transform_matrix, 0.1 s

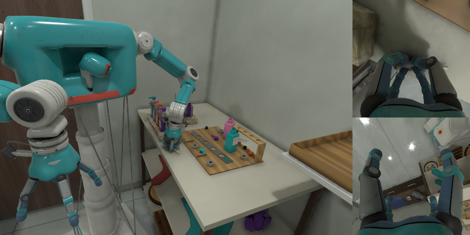R 485 -202 214, 0 0 -100, 0 100 0, 126, tips 0 -73 123, 72 0 123, 0 72 123, -72 0 123. L 229 314 16, -17 -1 -99, 64 76 -12, 13, tips 0 10 122, 17 0 122, 0 -17 123, -11 0 122. Base. Camera 867 -232 542, -68 62 -40, 66 75 4
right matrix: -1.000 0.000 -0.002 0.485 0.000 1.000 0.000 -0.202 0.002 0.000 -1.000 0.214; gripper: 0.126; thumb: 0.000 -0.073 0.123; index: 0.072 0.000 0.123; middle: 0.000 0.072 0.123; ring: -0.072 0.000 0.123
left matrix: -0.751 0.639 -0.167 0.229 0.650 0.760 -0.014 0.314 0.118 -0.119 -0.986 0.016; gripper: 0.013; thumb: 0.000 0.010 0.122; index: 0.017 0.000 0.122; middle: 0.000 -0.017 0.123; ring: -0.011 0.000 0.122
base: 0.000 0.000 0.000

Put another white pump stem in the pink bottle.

right matrix: -1.000 0.000 -0.001 0.485 0.000 1.000 0.000 -0.202 0.001 0.000 -1.000 0.214
left matrix: -0.750 0.640 -0.166 0.250 0.651 0.759 -0.014 0.321 0.117 -0.119 -0.986 0.017; gripper: 0.000; thumb: 0.000 0.004 0.119; index: 0.007 0.000 0.118; middle: 0.000 -0.006 0.118; ring: -0.002 0.000 0.117
